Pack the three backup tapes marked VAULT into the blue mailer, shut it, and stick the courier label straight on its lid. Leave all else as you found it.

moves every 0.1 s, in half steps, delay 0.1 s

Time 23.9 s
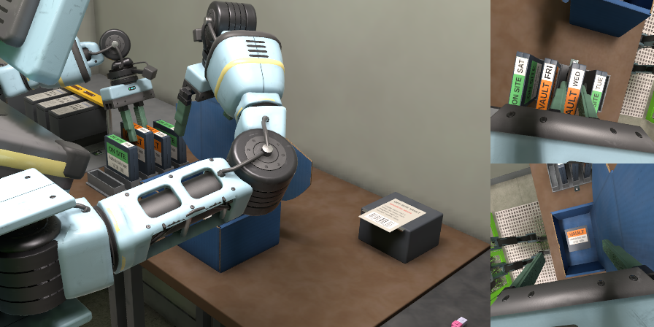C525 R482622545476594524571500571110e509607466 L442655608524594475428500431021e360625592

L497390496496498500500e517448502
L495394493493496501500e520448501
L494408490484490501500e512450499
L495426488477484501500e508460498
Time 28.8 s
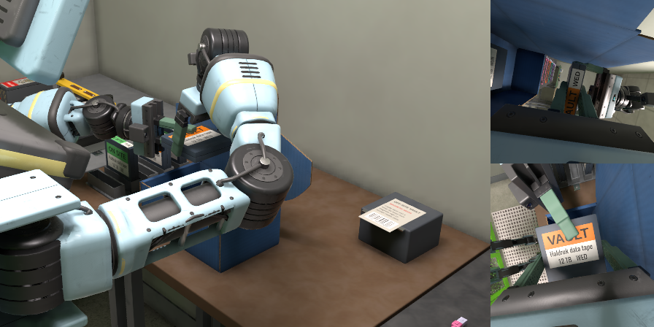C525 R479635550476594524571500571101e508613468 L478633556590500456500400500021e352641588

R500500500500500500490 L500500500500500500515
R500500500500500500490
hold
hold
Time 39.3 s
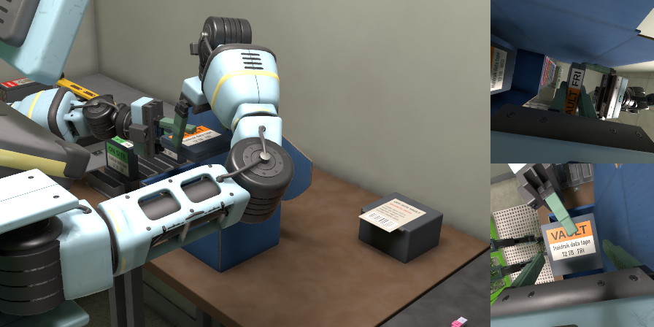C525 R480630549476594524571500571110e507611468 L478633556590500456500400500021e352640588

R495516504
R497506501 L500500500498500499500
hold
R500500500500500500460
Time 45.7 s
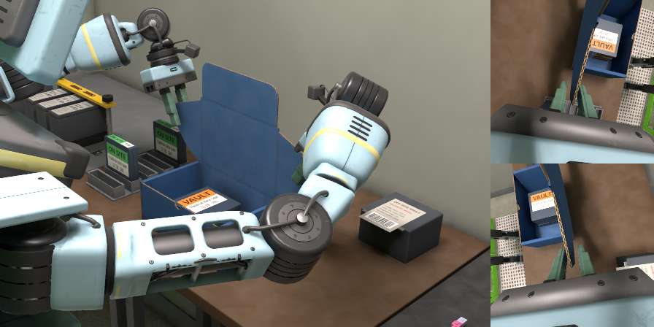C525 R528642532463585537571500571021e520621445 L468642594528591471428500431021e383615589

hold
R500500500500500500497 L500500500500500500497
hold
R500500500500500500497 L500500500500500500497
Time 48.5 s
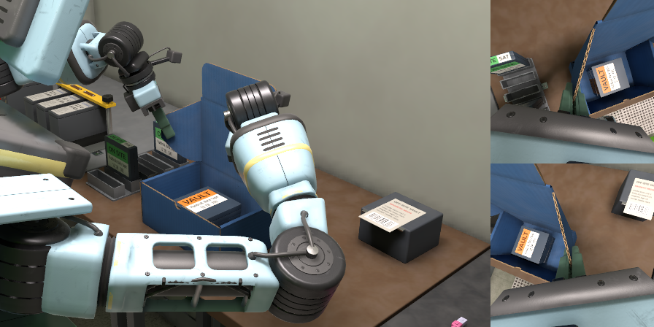C525 R512642527516585551595501470002e523625431 L464642578539591512528500404002e370614592

R479500509502536496500 L507502479499464497500
R479502509505536496500 L507504479502466496500
R477504508508534493500 L507506479504466493500
R478508507510532489500 L505510478506466489500
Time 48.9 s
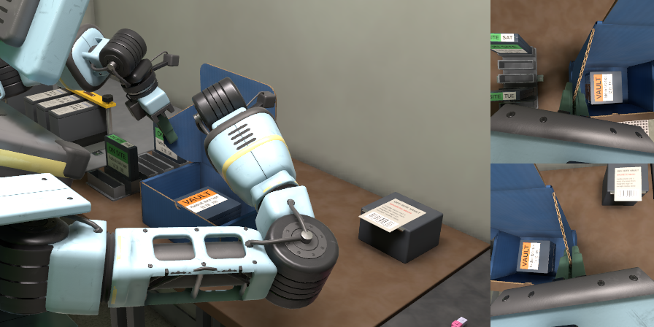C525 R508642529531583546583500444002e521625438 L465643573537590524553501415002e376613591

R478512504514528487500 L503514477510470485500
R478514502518524483500e493510517 L501518478513474480500
R479518500522520480500e499494506 L499522481515480476500
R483522498525514479500e503482499 L496524482518486475500
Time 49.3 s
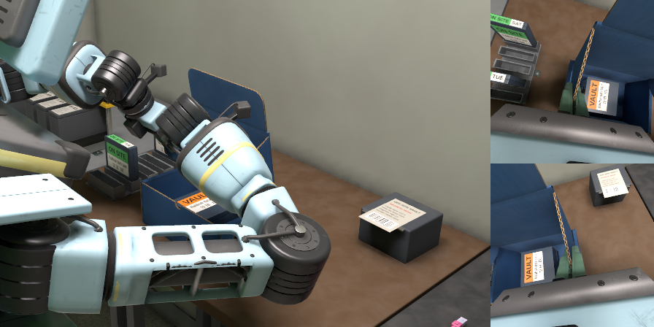C525 R503645529549573548569501428002e520627443 L465645569541581541571500429002e381615589

R487524495524508476500e505478496 L496528486520492475500
R489528494525504475500e504480497 L492532489523496474500
R492528494523502474500e501480503 L491532491522498475500
R491526495520500475500e499460515 L493530492521500477500
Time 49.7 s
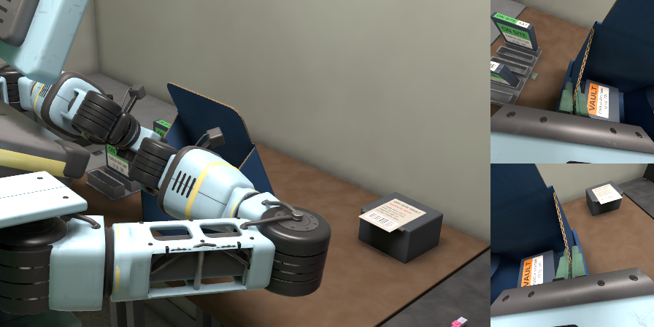C525 R500651528564551558565505424002e520624442 L464651566554562557575497433003e380621589

R491520500517500482500e496426529 L494524494516500483500
R496514498511500488500e487408538 L496518495510500489500
Re490434524 L497510496505502496500
L497506496
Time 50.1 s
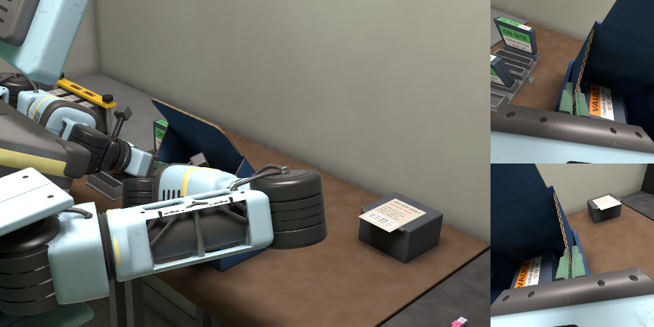C525 R499655527569536563565506424002e519611447 L464655565560548564574495433002e380626588

hold
hold
R500500500498500499500 L494502499499502502520
L487498500e489490503
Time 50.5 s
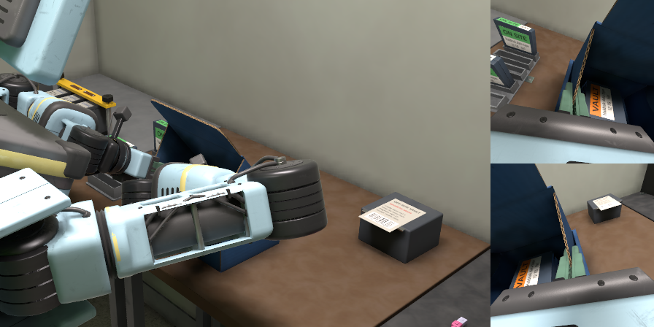C525 R499655527569536563565506424002e518608448 L463655565561548564574495433002e380627589

L478484491e493474505
R500500500 L474470481e502456505
L468464474e510442503
L467460473499498502500e514432499
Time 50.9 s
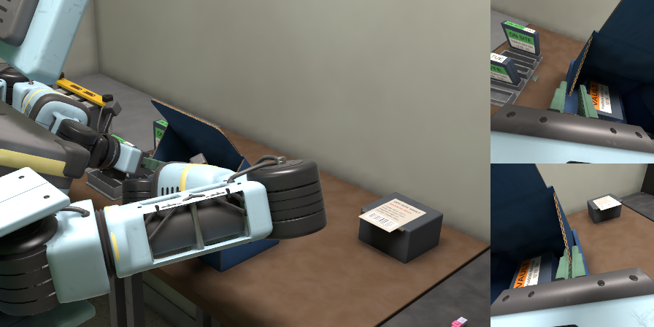C525 R499655527569536563565506425002e518607448 L458651562561548563574495433022e379622589

L472454492500496509500e502418501
L477450517502496517500e484412501
L479442536503500524500e460418504
L480432546505508530500
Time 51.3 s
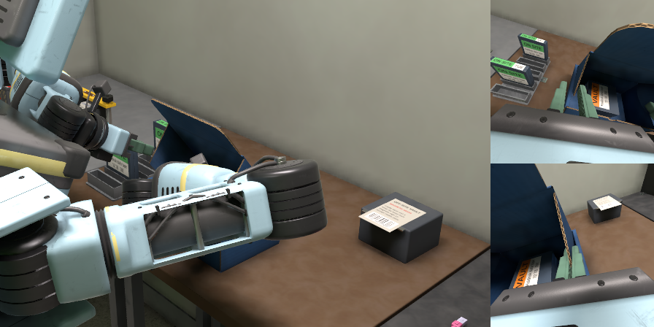C525 R499655527569536563565506425002e519607448 L452640562555553565575502434022e379605589

R500500500 L486434544503516529500
L493446539502522526540
L497456535502526526500
L502462530503528524500
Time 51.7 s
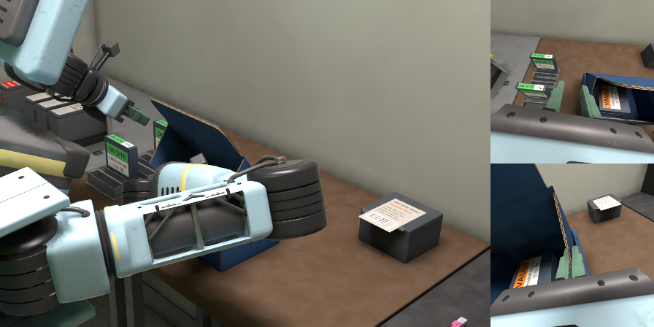C525 R499655527569536563565506425002e519607448 L450627572551562559563519425038e365594590

L507466524502530522500
L509470521503530520500
L511476517503530520500e481486497
L514480512502532517500
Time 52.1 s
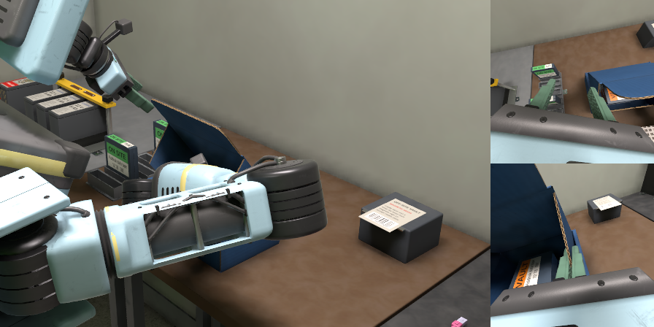C525 R499655527569536563565506425002e519607448 L451620577552570549541529414062e358591590

L517480507502532517500
L520484506502532517500
L522486501504532518500
L522488496505532516500
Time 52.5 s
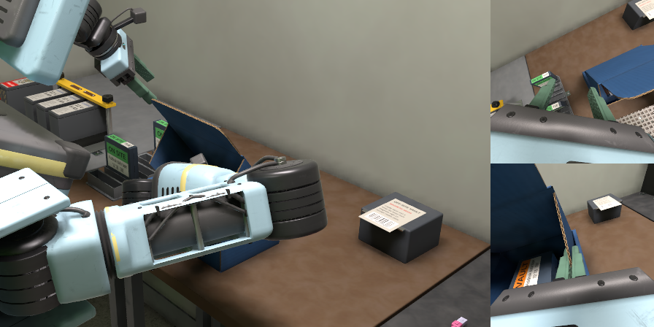C525 R499655527569536563565506425002e519607448 L455617578553577537515534407062e357589589

L525488491503532515500
L527490487503532515500
L530492482505532516500
L530494477505532516500
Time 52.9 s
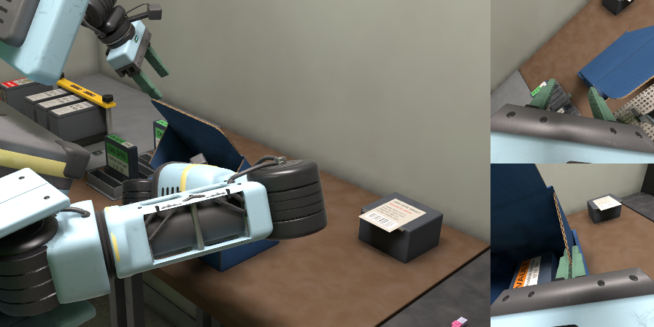C525 R499655527569536563565506425002e519607448 L461614576550582526487537408062e362588589

L533494472505532516500e542482488
L535494469506532514500
L538494462506534514500
L541496456506534514500
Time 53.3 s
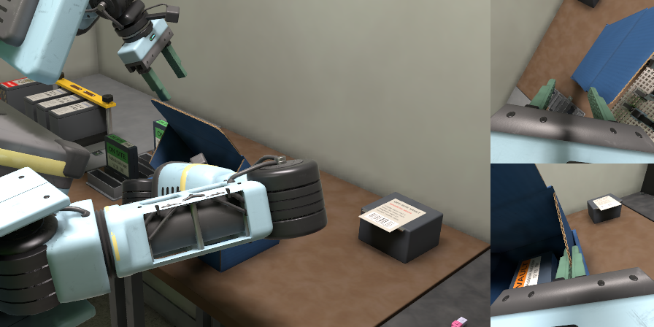C525 R499655527569536563565506425002e519607448 L468613569546587518460537416062e372584586

L548496448504532514500
L549496442505530512500
L541500445506526510500
L526506451504520509500
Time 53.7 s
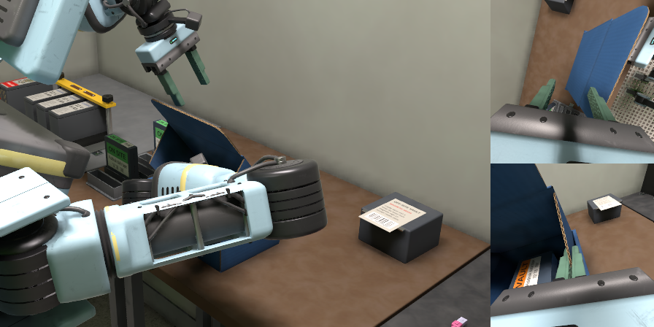C525 R499655527569536563565506425002e519607448 L479612558540591511438535430062e386582581

L504516462
L486526467500504500500e495498502
L479534475e486504509
L482540479
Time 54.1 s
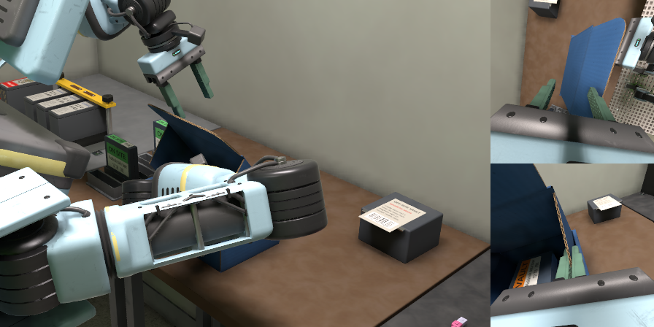C525 R499655527569535563565506425002e519607448 L479616550538592509432535435062e391581578

L487546482
L491550486
L496552491
L500552496
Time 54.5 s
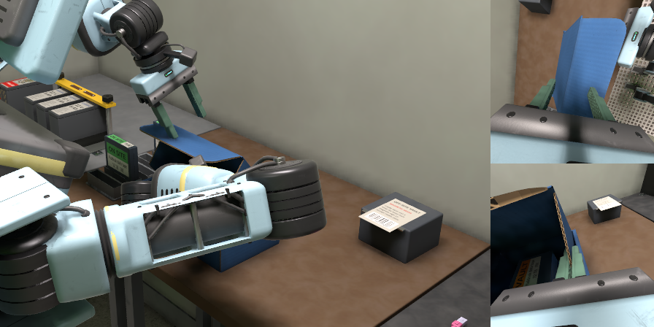C525 R499655527570535563565506424002e518608448 L476625547538592509432535435062e390584580

L505552503
L510550507
L513544514
L516536517
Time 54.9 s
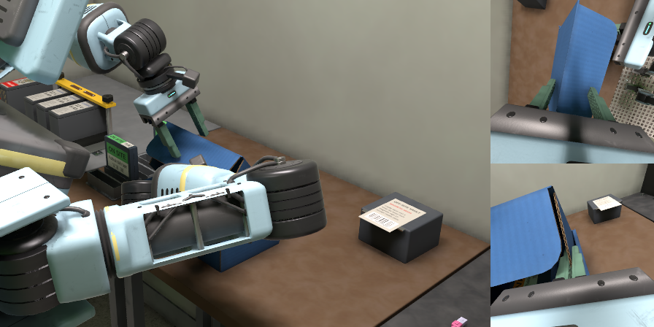C525 R499655527569535563565506425002e518608448 L477635547538592509432534435062e390590582

L511524513
hold
hold
hold
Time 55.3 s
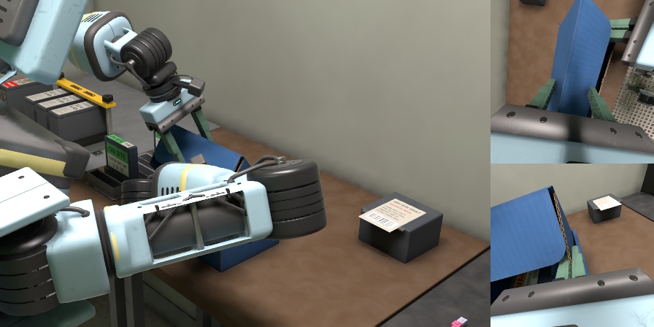C525 R499655527569536563565506425002e519607448 L479638549538592509432534435062e391592582

R500500500498500499520 L499504502
R499500497 L497506501
R495500488
R490502477e502492496
R477502467e492476511
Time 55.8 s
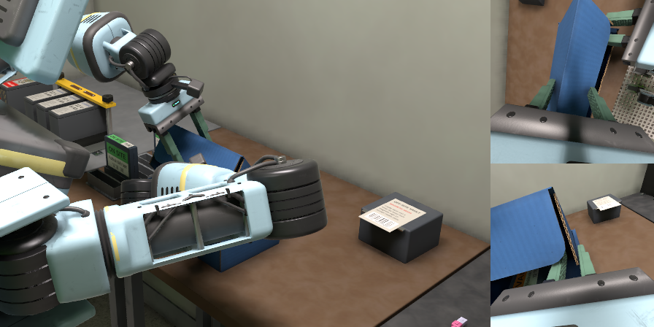C525 R499655526569536563566505425022e519607448 L479639549538592509432534435063e391592582

R468500463e487462520 L501504503
R475498457e489460512 L501516503
R493500458501502503504e499474493 L500532504
R522502475500506509500 L500538504
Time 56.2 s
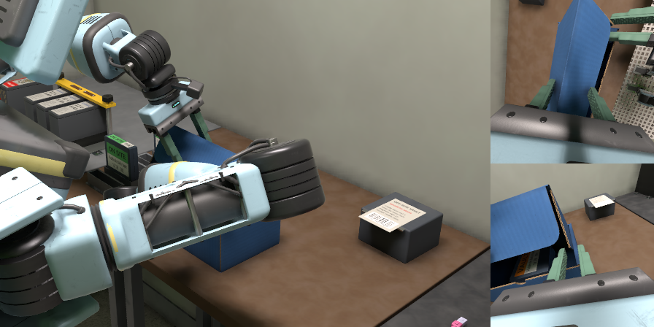C525 R493655518569536563566505425022e517600450 L478640549538592509432534435063e391593583

R548506494498508517500 L497542501e498510504
R576504502497512523500 L496542500e499508502
R598502500498514530500 L492542498e502518505
R603502493500512534500 L491538491e503518504
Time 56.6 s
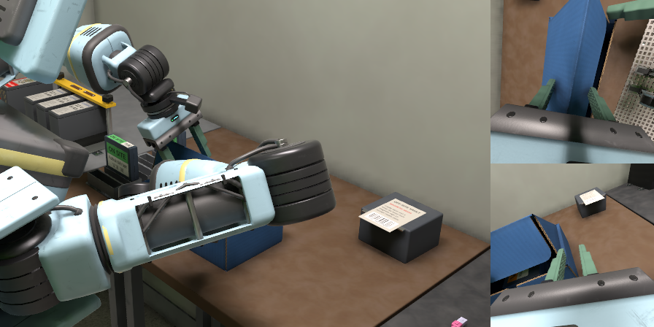C525 R503655514568544558560511421026e520598439 L478647548539592509432535435063e391595583

R604496487505510534500 L491530484
R602492479509508534500 L485524476
R598488473513504532500e499506395 L481520472
R591484469516498529500e493508394 L479522471
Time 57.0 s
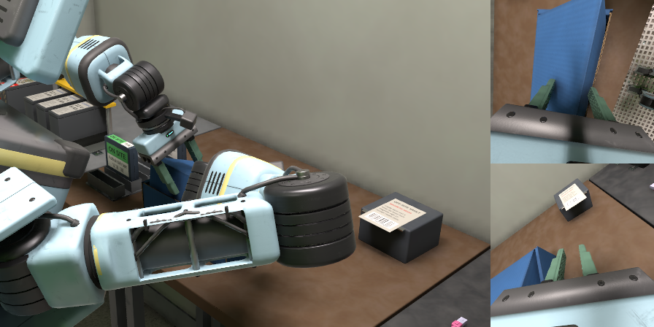C525 R525655512559560554548527417026e524598415 L476653545539592509432535435063e391598584

R581482471520494531500e488514408 L481528476
R567480477523490528500e486516420 L487530486
R550480486526488523500e486516436 L492534494
R537480495528486519500e488514451 L496534498
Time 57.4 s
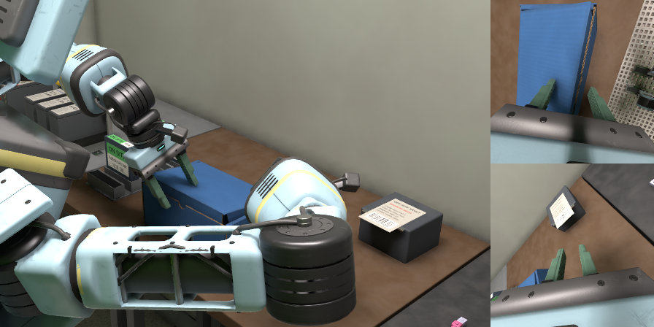C525 R543651506543563565542549424026e521601395 L472658541539592509432535435063e391600584

R523480503530484516500e490510468 L498528499
R515480510531484514500 L500514500
R509482516532486512500 L498506499
R506482523534488513500 L498488499
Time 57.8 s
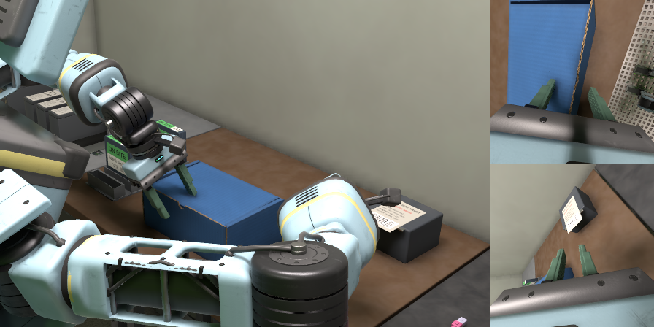C525 R549647507527551581542570442026e519603387 L472662540539592510433536435063e392602584

R501486528534490513500 L498462499
R501488528535494512500 L505432507497500501500
R501494528535498512500 L509424521496500503460
R505502530535502514500e511534522 L526440545494500503460
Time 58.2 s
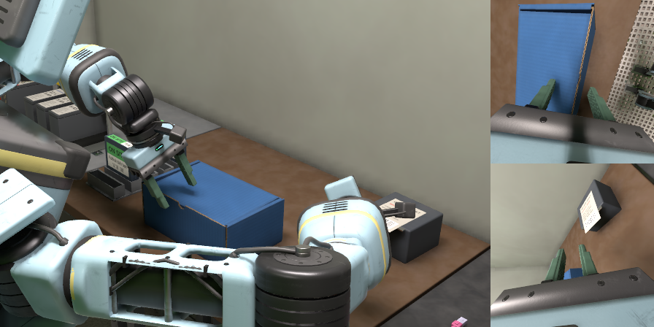C525 R550643512517531594537586465026e520605389 L472655541538592509432534435062e391599584

R509510530535506516500e510536528 L540460566491500504460
R515520528530510516500 L545472574491502504460
R517532523527516517500 L540476569491502504472
R520542517524520519500 L531482553494500503500
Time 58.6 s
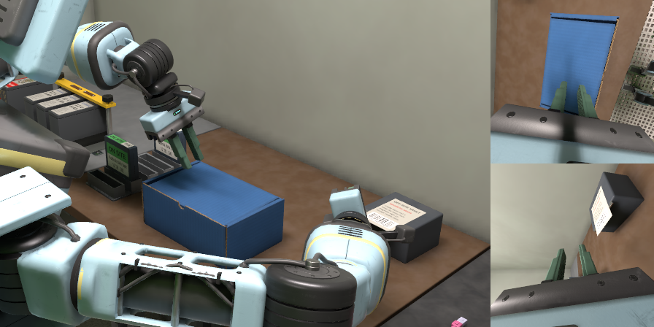C525 R552645519519509598525596486026e522613395 L479644553535594503431528434014e390597584

R522554514519524519500 L522488536497500501500
R522564509515526519500 L511494517
R520568504509526518500e504528536 L502498505500500500500
R515556501505522516500 L500500500
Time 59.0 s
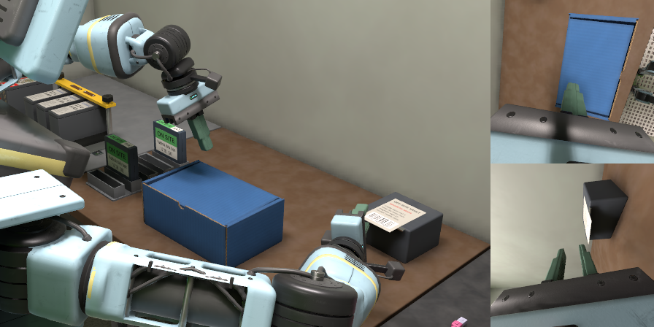C525 R557657522536499593509600498026e523622403 L484642562533594499430524433000e392597583

R512538499503516511500
R504520500502508505500
hold
R500500500
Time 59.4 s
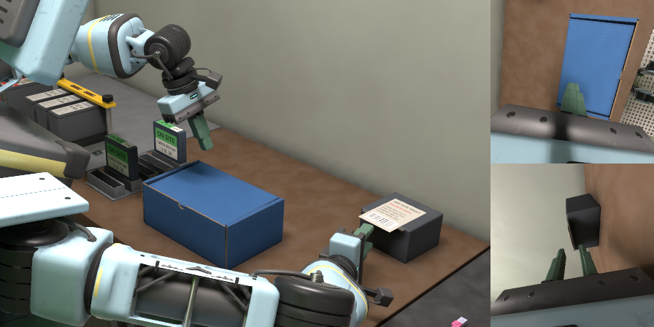C525 R559666522547500588500600500026e524626407 L484641562533594499430524433000e392598583

hold
R501498503
R509496518
R516494533500500500490
R520496540 L500500500
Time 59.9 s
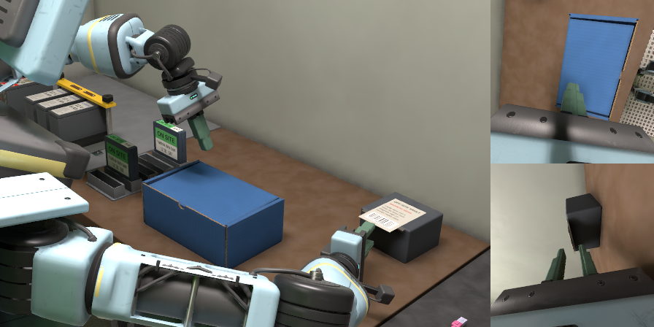C525 R560665524547500588500600500026e524626409 L484642562533594500430524433000e392598583

R520498540
R518498534e500498538
R515498528
R509498516
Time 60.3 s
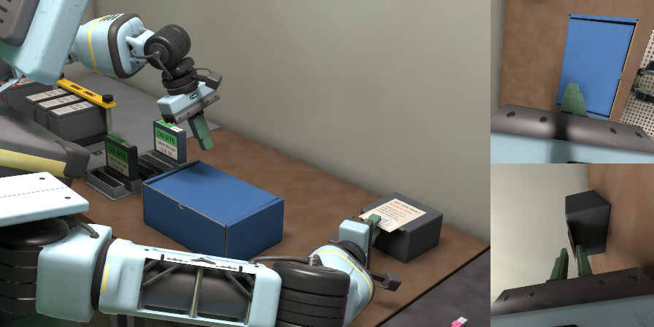C525 R564665533547500588500600500016e524627417 L484641562533594500430524433000e392597583

hold
hold
R498500499500500500484
hold
R500500500
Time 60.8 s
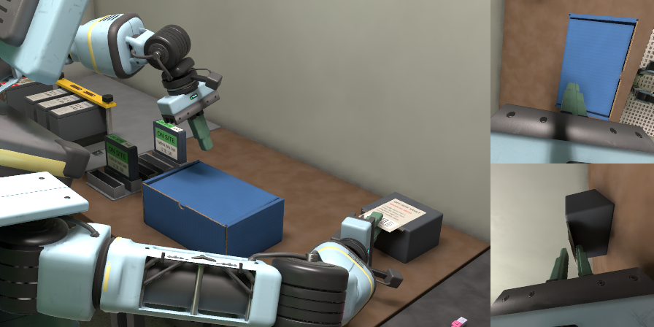C525 R565665534547500588500600500015e524627419 L484642562533594499430524433000e392597583

hold
R500496500
R497478496
R492456494
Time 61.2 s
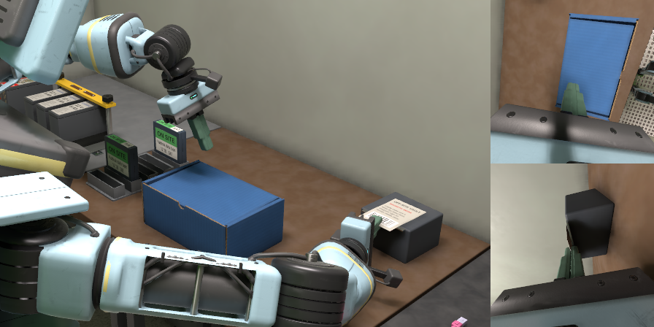C525 R565665534547500588500600500000e524627419 L484642562533594499430524433000e392597583

R473436488
R453428482e504448462
R431436477499498502500e502448458
R415448477e499460463
